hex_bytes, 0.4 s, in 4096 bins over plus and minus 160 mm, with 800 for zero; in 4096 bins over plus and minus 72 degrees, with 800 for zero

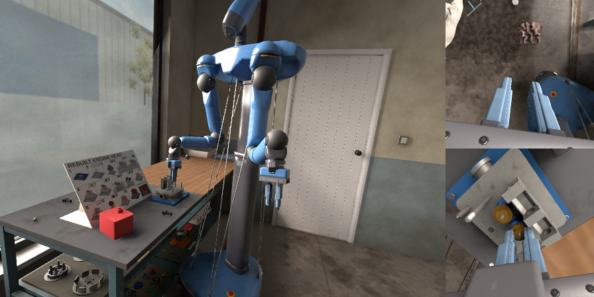R -268 417 1214, -1 100 -1, -70 0 72, 13. L 204 301 702, 2 98 -18, -85 11 52, 24. Base. Camera 527, 1 17 99, 100 -8 0

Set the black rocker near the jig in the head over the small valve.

8008008008057FB800B37800800800800800800BE1800800800
